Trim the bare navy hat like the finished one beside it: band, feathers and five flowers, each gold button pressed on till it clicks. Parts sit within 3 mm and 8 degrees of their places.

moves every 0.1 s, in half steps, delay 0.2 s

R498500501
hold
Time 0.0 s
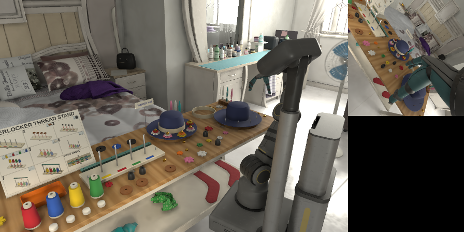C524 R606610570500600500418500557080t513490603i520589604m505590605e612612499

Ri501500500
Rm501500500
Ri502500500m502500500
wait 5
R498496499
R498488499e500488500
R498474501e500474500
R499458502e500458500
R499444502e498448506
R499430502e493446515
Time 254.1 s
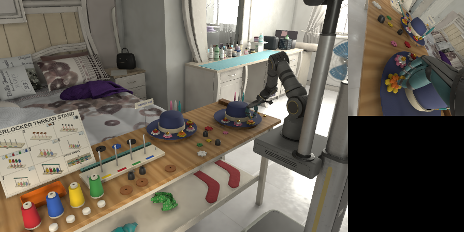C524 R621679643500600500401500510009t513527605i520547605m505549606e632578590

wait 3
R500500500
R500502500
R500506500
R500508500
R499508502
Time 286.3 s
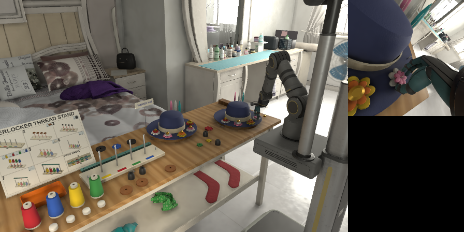C524 R637685660500600500511500599037t512513604i521564605m505562605e632575588

Ri500501500
R499498502i500499500
Rm501501500
R499496502
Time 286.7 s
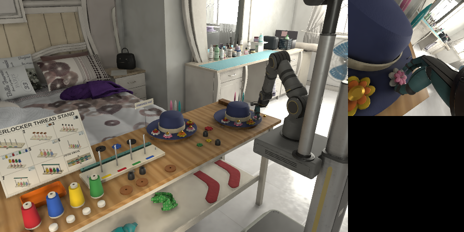C524 R637685660500600500511500599042t513512604i520568605m505566605e632575588

R500496500
R500492500
R500490500
R500482500m499500500
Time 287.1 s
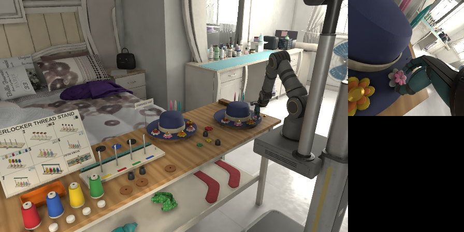C524 R637685660500600500511500599042t513512604i520567605m506567605e632575588

R500472500
R500464500
R500458500
R500464500
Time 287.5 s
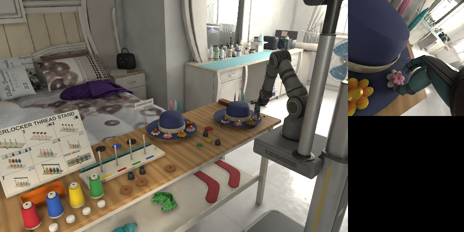C524 R637681660500600500511500599042t513512604i520567605m505567605e633573586

hold
hold
hold
hold
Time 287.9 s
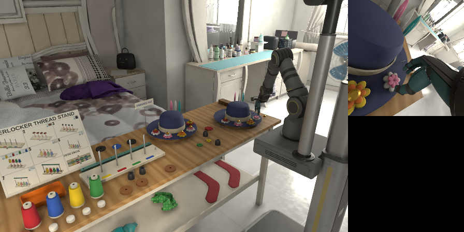C524 R637677660500600500511500599042t513512604i520567605m505567605e633571583

R512492514t500503500i500497500m500497500
R526486531t500505500i500495500m500495500
R548486556t500505500i500495500
R566494574t500504500i500496500m500496500
R581502591m500499500
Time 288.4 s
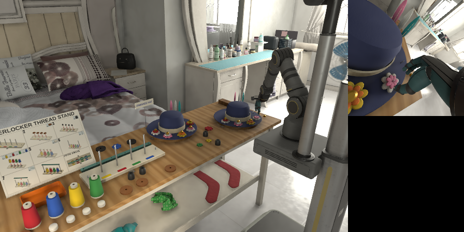C524 R639675664500600500511500599035t513515604i520563605m505563605e636571584

R588512597500498500500t500507499i500496499m500497499
R581528591t499500500i500499500m501500500
R569544575t500504499i500497499m500497499
R547552552t500498500i500501500m500500501
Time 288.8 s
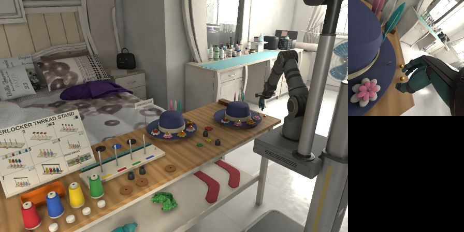C524 R650676676500600499510501599027t513520604i520559605m505561605e648578593

R527552529
R511536514t500498501
hold
R500508500
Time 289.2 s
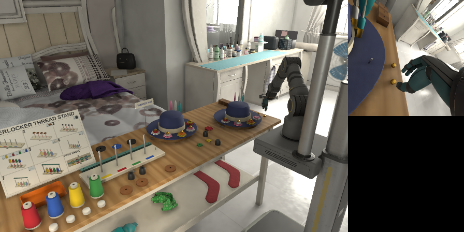C524 R658684684500600499510501600028t513519604i520560605m505560605e653587599

R500502500
hold
hold
R500512500
